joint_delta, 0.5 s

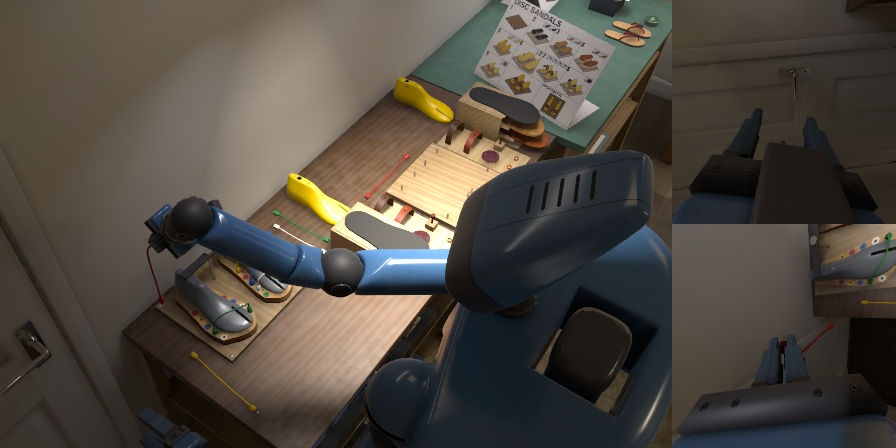R joints -40 85 45 -27 -98 -62, 705 180 1234, 64 -5 -76, -77 -3 -64, 11. L joints 51 9 137 54 -74 -132, 490 449 1090, 100 0 -9, -9 26 -96, 60. Torso joints 554. Base. Camera -119 680 2285, 40 -54 -75, -80 -60 0

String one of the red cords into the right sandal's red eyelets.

R535423585595502386489 L380559414440356753500 B500500500
